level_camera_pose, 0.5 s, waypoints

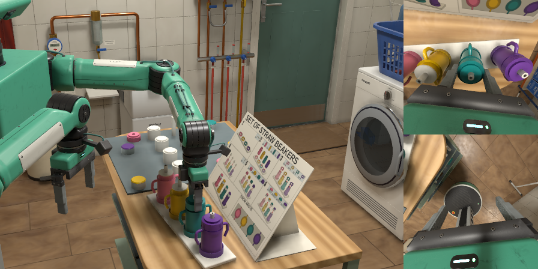R -278 604 988, 0 100 0, -30 0 -95, 110. L -6 755 1212, 1 100 -1, 25 -1 -97, 56. Base. Camera 873, 1 41 91, 100 -2 0
R431651497500600500470500405110 L498689553501600499525499403056 B500500500

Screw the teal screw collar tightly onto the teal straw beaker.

L498690553500600499425499434046
